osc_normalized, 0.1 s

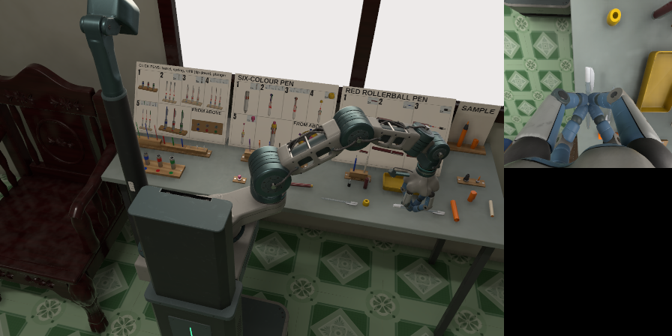R 365 -591 80, 0 0 -100, 73 -69 0, 5, tips 0 -12 156, 12 0 156, 0 12 156, -12 0 156. Base. Camera -746 -318 1181, 71 19 -68, 25 -97 -1

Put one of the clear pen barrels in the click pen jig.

[0.000, 0.000, 0.143, 0.000, 0.000, 0.000, 1.00, 0.000, 0.010, -0.006, -0.006, 0.000, -0.003, 0.000, -0.010, -0.006, 0.010, 0.000, -0.006, 0.000, 0.000, 0.000]
